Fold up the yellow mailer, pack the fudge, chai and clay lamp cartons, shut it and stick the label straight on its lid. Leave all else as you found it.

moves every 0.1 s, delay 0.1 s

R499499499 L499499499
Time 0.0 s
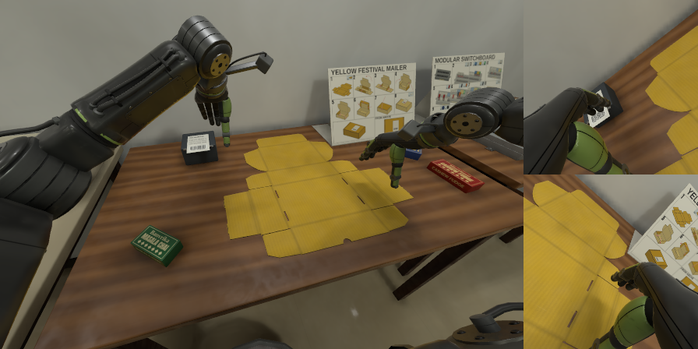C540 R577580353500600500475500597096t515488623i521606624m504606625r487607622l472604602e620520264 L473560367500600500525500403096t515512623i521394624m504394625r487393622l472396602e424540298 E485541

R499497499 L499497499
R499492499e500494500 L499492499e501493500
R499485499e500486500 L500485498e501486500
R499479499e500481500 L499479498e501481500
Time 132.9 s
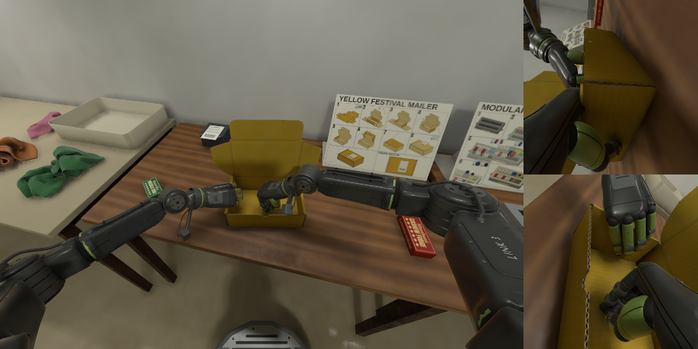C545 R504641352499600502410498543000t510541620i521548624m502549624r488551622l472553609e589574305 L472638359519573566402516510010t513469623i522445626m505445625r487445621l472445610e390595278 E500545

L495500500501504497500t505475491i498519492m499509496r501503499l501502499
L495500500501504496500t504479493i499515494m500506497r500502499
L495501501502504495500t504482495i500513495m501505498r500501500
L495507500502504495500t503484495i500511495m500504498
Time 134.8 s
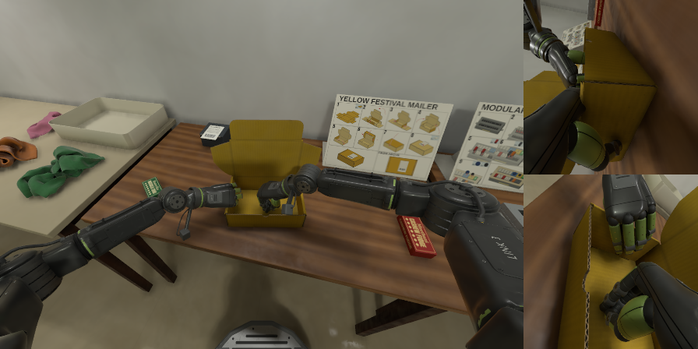C545 R504641352499600502410498543000t510541620i521548624m502549624r488551622l472553609e589574305 L472638359519573565402517511006t513468623i521447626m503447625r488446621l472445609e389593279 E500545

hold
L497514500502500501500
hold
hold
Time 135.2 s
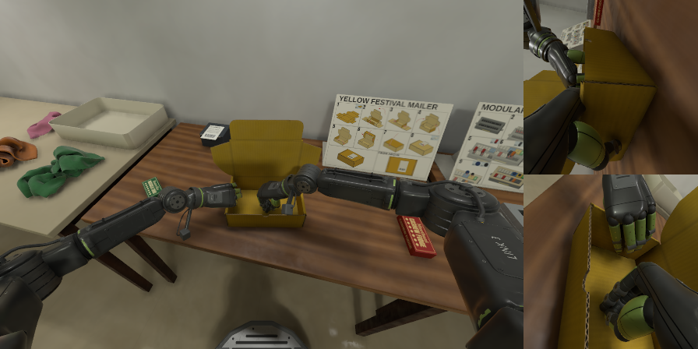C545 R504641352499600502410498543000t510541620i521548624m502549624r488551622l472553609e589574305 L472638359519574565402516510004t513468623i521449625m503448625r488447621l472445609e389593279 E500545

L496506500502502498500t507464483i498522489m502511495
L496500500502504496500t506471488i498519491m502509496r500503499
L496500500502505495500t505475490i498516493m502507496r500502499
L496501500503505494500t504478492i499514494m501506497
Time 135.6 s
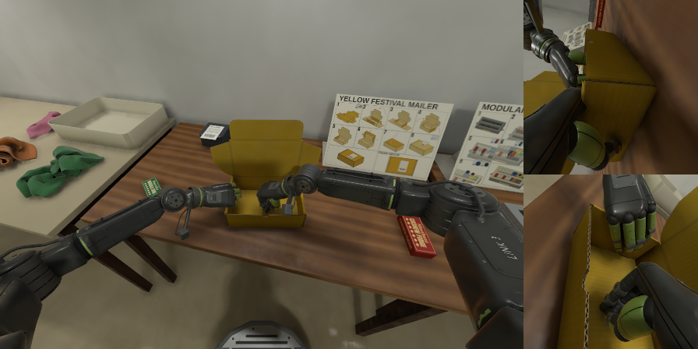C545 R503641351498600502410498543000t510541621i521547624m502549624r488551622l472553609e589574304 L472638358522574564403518513004t513468623i521450625m504449625r488447621l472445609e389594278 E500545

L496508500503504495500t503480493i498513494m500505497r500501500l500502499
L497514500t502482494i496512495m500505497
L497516499502500502500t503482495i495510496
Rt499500500m499504503 L497517500502498504500t503483495
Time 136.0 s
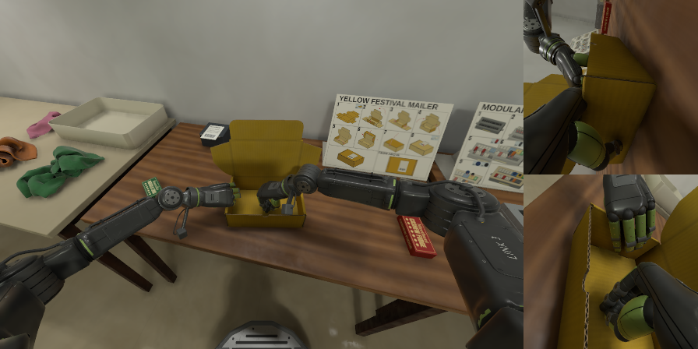C545 R503641352499600502410498543000t510541620i521548624m502549625r488551622l472553609e589574305 L472638359526572564404522515004t513469623i523450626m504449625r488446621l472444609e390595278 E500545

L498517500502497506500t503484495m501505497r500502499
L499517500502495507500t503485495i498511495e498495503
L499517500503495506500t504486496m501505497l500503499e499497502
Rt499501500 L498517500502497504500e501502499
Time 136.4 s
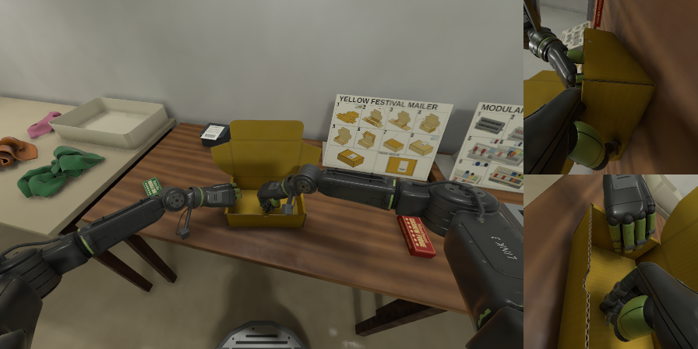C545 R504641352499600502410498543000t510541621i521548624m502549624r488551622l472553609e589574305 L472639359516574565401514509004t512467623i522449626m504448625r487446621l472445609e389591281 E500545

L497517500501498502500t504487497m500505498e502504498
hold
hold
hold
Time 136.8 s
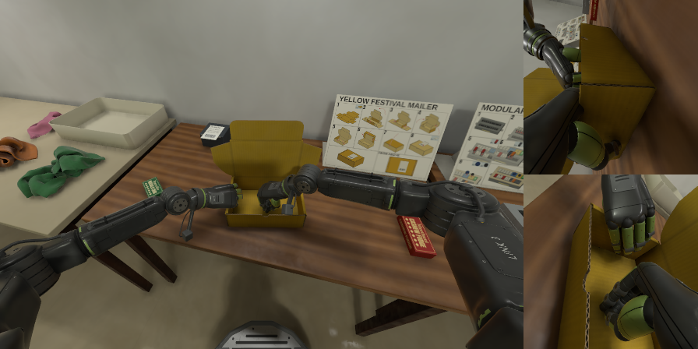C545 R504642352499600502410498543000t510541621i521548624m502549624r488551622l472553609e589575305 L472639359514574566401513507004t512468623i522450625m504448625r487446621l472445609e389591281 E500545

L496507500501501500500t502493498i499505498m500502499r500501500l501501500
L495499500501502499500t500499500i500499500m501500500r500500501l501500500
L495492499501504496500t500502500i500498500m500498500r500498500l500498500
L495484496499505494500t500504500i500497500m500496500r500495500l499495500
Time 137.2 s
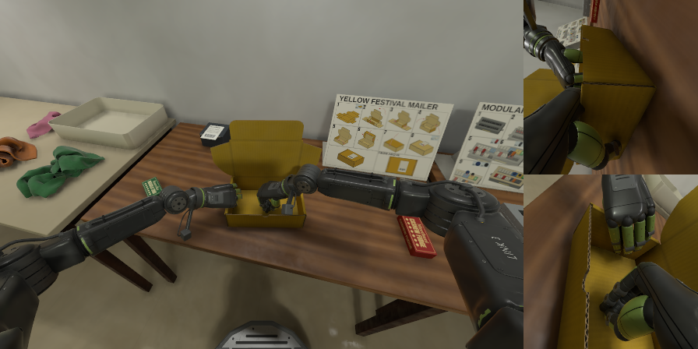C545 R503641351499600502410498543000t510541621i521547624m502549624r488551622l472553609e589574304 L472638358517575564401514510007t512469623i522447626m504447626r487445622l472444609e388590280 E500545

Rt499501499 L496477492494504495500t501511500i501483500m500487499r500486500l498486500
R504508497 L498473489489501498500t502509500i500481498m500486499r500487499l500487499
R504495497t499501499 L500473488485499501500t502503501i499483498m500485499r501489499l500491500
R504479497 L501474489484498503500i499495499m500494500r500496500l502496500
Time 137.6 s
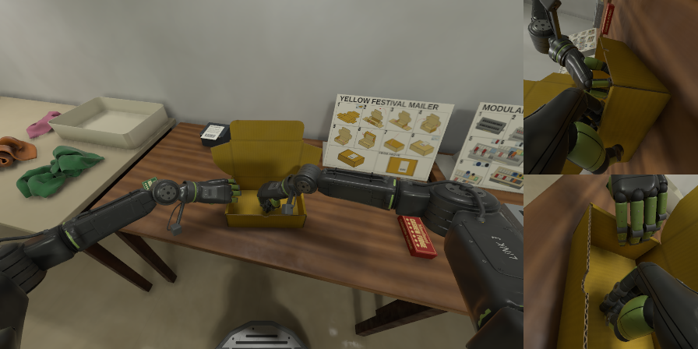C545 R504641351499600501410499543000t510540621i521547624m502549625r488551622l472553609e590574304 L471629354523581554403521511031t513478623i522431625m504433625r487432622l471430609e385584281 E500545

R502465498 L503475489484498504500t501498501i499502501m500499501r500499500e500478514
R503459496t503515494i499492497m500497498 L505474490485498505500i500504501
R509458491t506529486i498484493m500492496 L504473492485498506500
R517459486t507535480i498480489m500490494e520477492 L504476492486498506500m500501500
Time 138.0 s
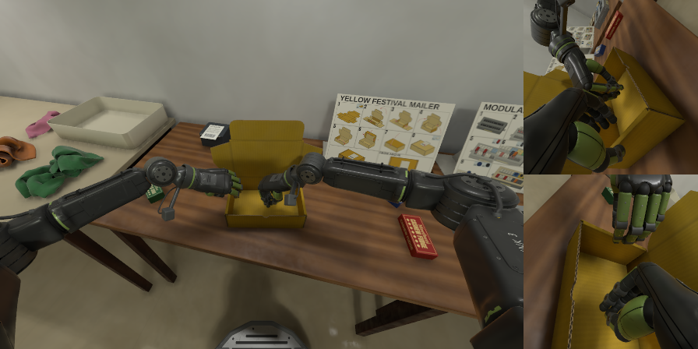C545 R505627349500600500410500544000t510546619i521545624m501552627r488551622l472553609e594566303 L472619349516593534401516504031t514476624i521430625m504430626r487430621l473428609e386575286 E500545

R522460482t505523487i499487493m501492495 L503485495491498504500
R523463482t504512494i500494496m501492496
R514477488t503501500i501501500m501493497
R504492495t502493504i502505501m501495498
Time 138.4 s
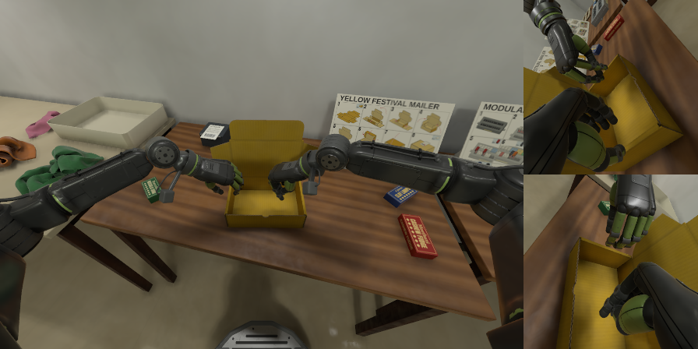C545 R514611343499600501410499544000t509555615i519539621m500556628r488551622l472553609e603558297 L472614347511596524401511500030t514476625i521431625m504431626r487430621l473428609e387573289 E500545

Rt502487507i503509503m501497499
hold
R502500501500499500500
R513501507500493500500
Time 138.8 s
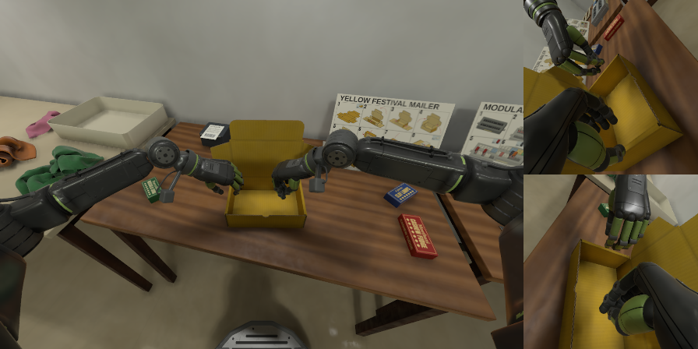C545 R514610342500600500410500543000t509545621i522546623m500555627r488551622l472553609e604558297 L472614347511596524401511500030t514476625i521431625m504431626r487430621l473428609e388573289 E500545

R524502515500486500500
R529502518500483500500t502513494i499493497m501495498
R529503519500483500500t504528484i498485492m501491495
R529504518501482500500t506534478i498481490m501489494
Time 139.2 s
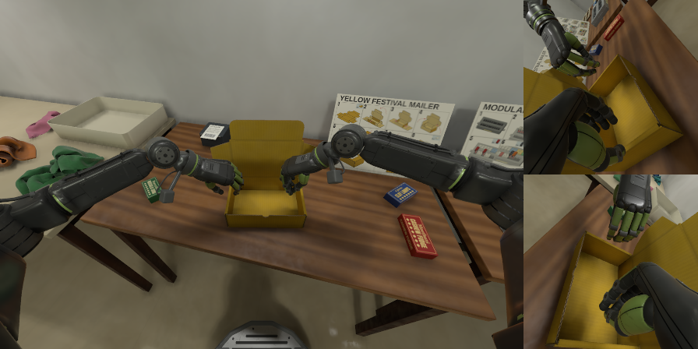C545 R524611349500600499403500525000t510547621i522546623m501553627r488550622l472553609e604561296 L472614347511596524401511500030t514476625i521431625m504431626r487430621l473428609e387573289 E500545

R526507516501483500500t504523487i499488494m501491495
R517514511501489499500t503512494i501494497m502491496
R507521504t502503499i502499499m502493497
R502520500t501496502i504503501m502495498e497506501
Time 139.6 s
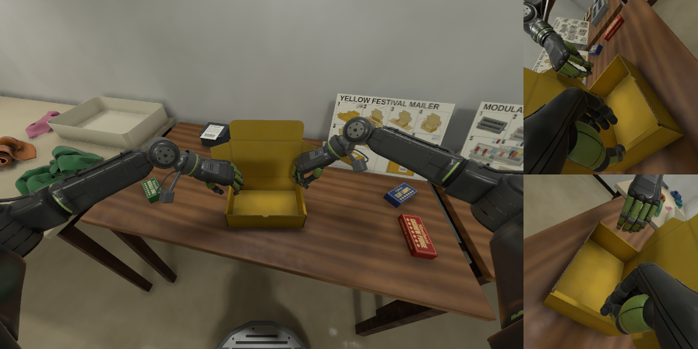C545 R533616355500600500400500505000t509553618i518542621m500556628r488551622l472553609e602565297 L472614347511596524401511500030t514476625i521431625m504431626r487430621l473428609e387573289 E500545

R500514499500500500500t501489504i505506503m501497499
R500510499t499489504
R500510499m501497499 L500499499
R501512498
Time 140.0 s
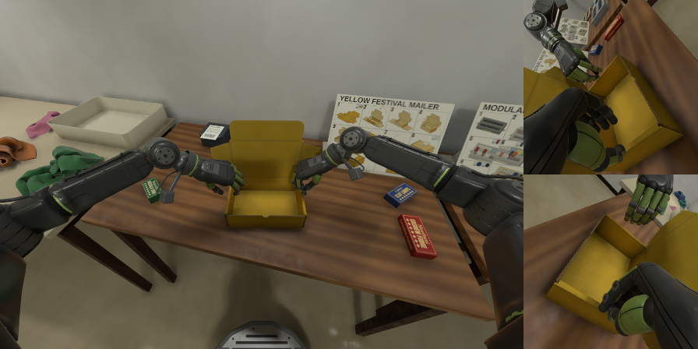C545 R533622356499600500400499505000t510545621i523547623m501553626r488551622l472553609e602567297 L472614347511596524401511500030t514476625i521431625m504431626r487430621l473428609e387573289 E500545

R502515498i499501500
hold
hold
Ri500501501m499503503
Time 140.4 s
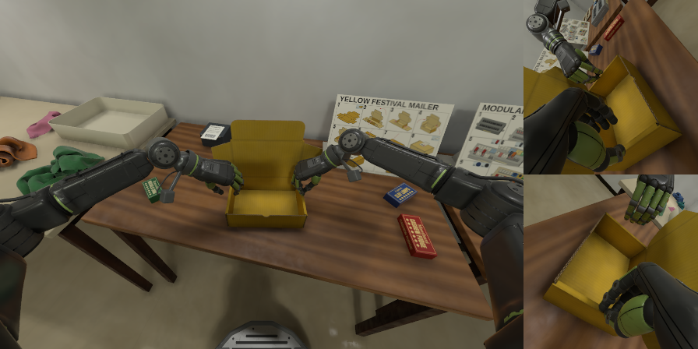C545 R533623357499600502400498505000t510542622i522547623m502550624r488551622l472553609e602568298 L472614348511596524401511500030t514476625i521431625m504431626r487430621l473428609e388573290 E500545

hold
Rt499499500
Ri500501500m499504503
R504512497
R504505497
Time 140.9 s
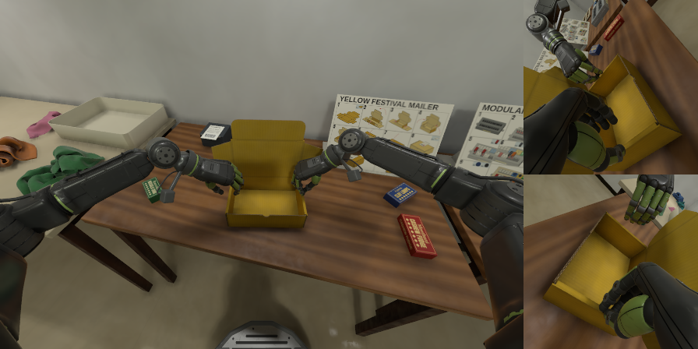C545 R533623357499600501400499505000t510541622i522547623m502550624r488551622l472553609e602567298 L472614348511596524401511500030t514476625i521431625m504431626r487430621l473428609e388573290 E500545

R503497497t500499500
R501496497499501499500
R499498498t500506498i499496499m499500501
R499504498t503523490i498489496m500495498
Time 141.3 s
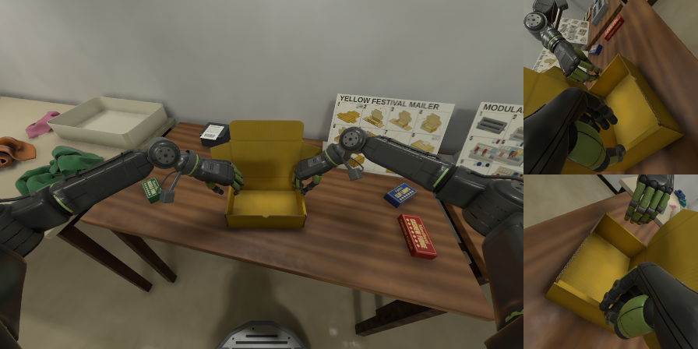C545 R533622355500600500400500506000t510541622i522547623m501552626r488551622l472553609e602567297 L472614347511596524401511500030t514476625i521431625m504431626r487430621l473428609e387573289 E500545

R499510498t506535479i498481490m500491495
R500515498t506530482i497485492m500493496
R501518498t503519489i499494497m500495499
R502518498t501510494i501498499m500497501
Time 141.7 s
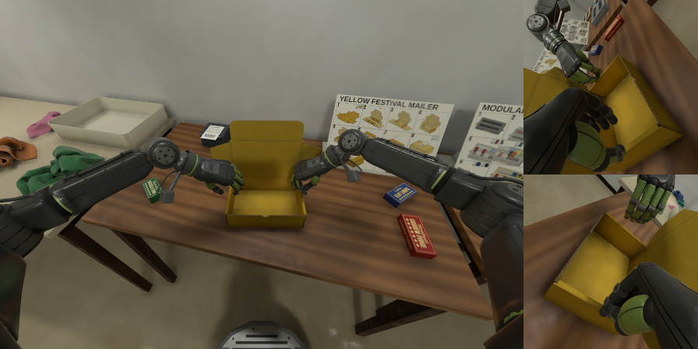C545 R533623357499600502400499506000t511551618i519540621m501551623r488551622l472553609e602568298 L472614348511596525401511500030t514476625i521431625m504431626r487430621l473428609e388573290 E500545

R502519498t500502498i503501501m499500503
Rt498495502i504506504m499502505
Rt496491503i502508504m498504506
hold
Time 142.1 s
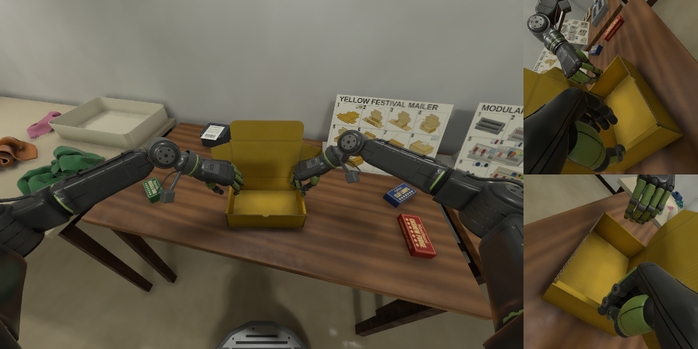C545 R532623357499600503400498506000t512548619i522541622m502549623r488551622l472553609e602568298 L472614348511596525401511500030t514476625i521431625m504431626r487430621l473428609e388573290 E500545

Ri502507503
R504516497i503507502m497507505
R506502496499499499500t496489502i504511504m497511506r500505500l500505501e504496498
R506487494501499500500t496479503i504521505m497522506r499513501l499513501
R503485490507500503500t497474503i504525504m498527506r500516501l500520500
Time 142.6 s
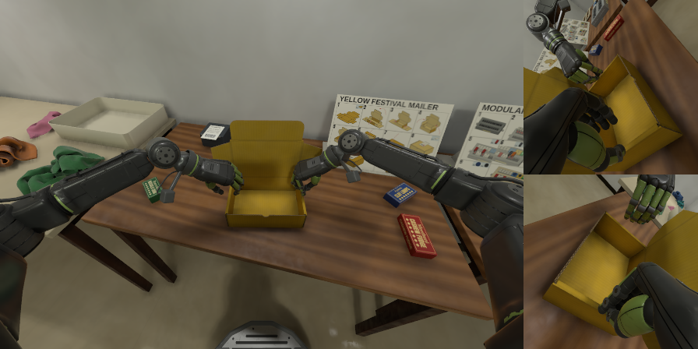C545 R534622356499600503400499505000t510542620i524548625m501553626r487553622l472555610e603566296 L472614347511596524401511500030t514476625i521431625m504431626r487430621l473428609e388573289 E500545

R499489487514500506500t501481501i501520501m499520501r499516500
R497496486516499506500t502491501i499510499r500511500l501510499
R497500488516498506500t503497501i498507499m501502498r501506499
R499506492516498505500t503500501i497503499
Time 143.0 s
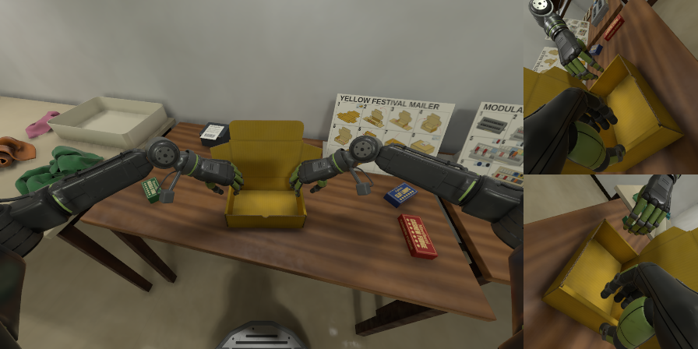C545 R532618352492597522400491503039t510520623i525569627m499578629r487571622l472574609e612567287 L472614347511596524401511500030t514476625i521431625m504431626r487430621l473428609e387573289 E500545

R500510496517499504500
R500513499517499504500t502501500i498501499m501499499r500501500
R500516501517498504500
R500520504516498503500t502501501e502513491
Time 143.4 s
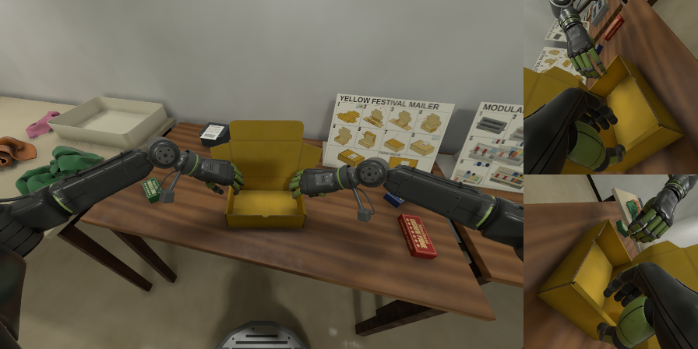C545 R532623351485588545401484498039t512520623i522572626m501577628r488572622l472574609e616572280 L472614347511596524401511500030t514476625i521431625m504431626r487430621l473428609e387573289 E500545

R500523506515498503500m500499500
R500522508513499502500m501498500
R500519508511499501500i499500500m501498499
R500511505507499501500m502498499
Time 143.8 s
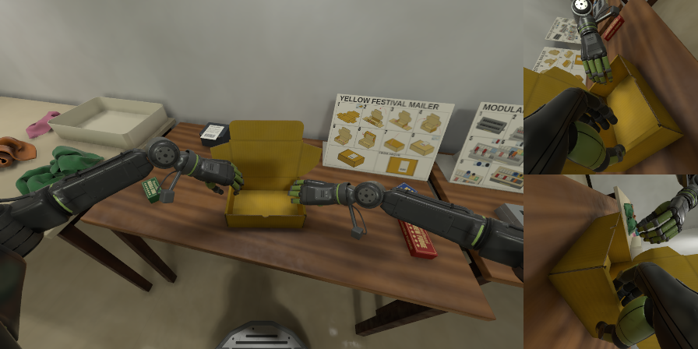C545 R532632355481577561402482492038t514521624i522572626m501576627r488572622l472574609e616578278 L472614347511596524401511500030t514476625i521431625m504431626r487430621l473428609e387573289 E500545

hold
R500499500t501500500
Rm500499499
Rt501505500i500494500m500493499r500495500l500495500
R500502500501500500500m501493499
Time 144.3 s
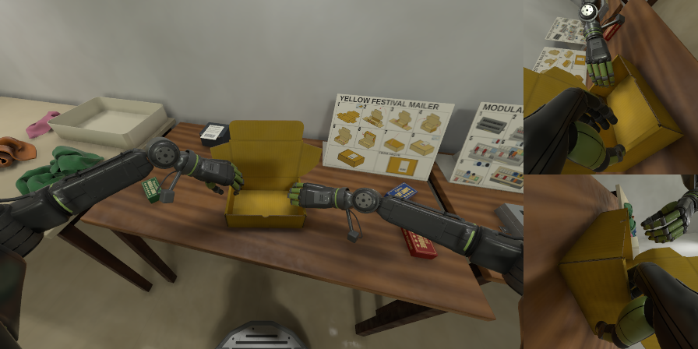C545 R532635356480573565402482490037t515521624i521572626m503573626r488573622l472574609e615582277 L472614347511596524401511500030t514476625i521431625m504431626r487430621l473428609e387573289 E500545

R500505500502500500500t500505500i500493500r500495500l500495500
R499506500t500504500i500493500m501495500r500495500l500495500
R499504500t500504500i500493500m500495500r500495500l500495500
R500504499t500504500i500493499m500495500r500495500l500495500
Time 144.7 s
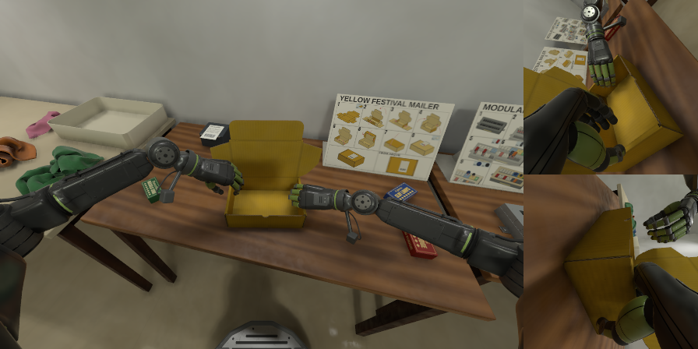C545 R532637357480572566402482490022t515527624i521563626m504565625r488566622l472567609e614584276 L472614347511596524401511500030t514476625i521431625m504431626r487430621l473428609e387573289 E500545

R500504499t500504500i500493499m500495500r500495500l500495500
R500504499t500504500i500494500m500495500r500495500l500495500
R500506499t500505500m500495500r500495500l500495500
R500508499t500505500i500501500m500495500r500495500l501495500
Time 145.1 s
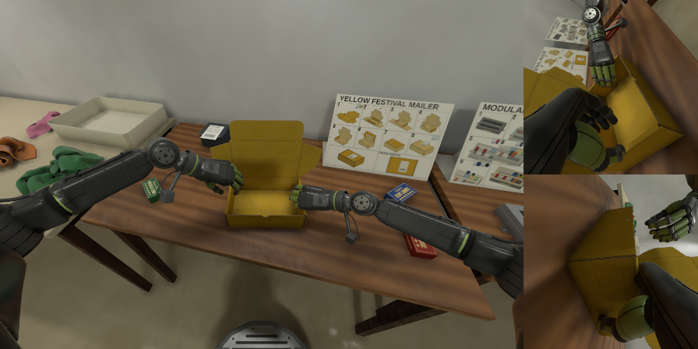C545 R532638357479572566402481490011t515532624i521556626m504559625r488559622l472561609e613585276 L472614347511596524401511500030t514476625i521431625m504431626r487430621l473428609e387573289 E500545

R501510499t499500500i500501499m500495500r500495500l501498500
R501512499501500498500m500495500r500497500l501500500
R501514499501501498500t500503499i500499500m500499499r500499499l501499500
R501516499501501498500t501512497i500495499m500498498r500497499
